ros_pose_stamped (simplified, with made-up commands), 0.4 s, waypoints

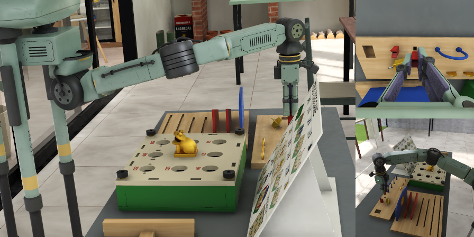R 860 129 86, 0 0 -100, 2 -100 0, 11. Base. Camera 876 -1640 611, -20 94 -29, 98 18 -7
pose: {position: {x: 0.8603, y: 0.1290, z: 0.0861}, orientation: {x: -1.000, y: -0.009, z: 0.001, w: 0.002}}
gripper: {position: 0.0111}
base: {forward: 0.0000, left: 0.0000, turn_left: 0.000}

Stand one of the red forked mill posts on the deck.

pose: {position: {x: 0.7749, y: 0.0276, z: 0.1216}, orientation: {x: -1.000, y: -0.004, z: 0.000, w: 0.000}}
gripper: {position: 0.0000}
base: {forward: 0.0001, left: 0.0000, turn_left: 0.000}
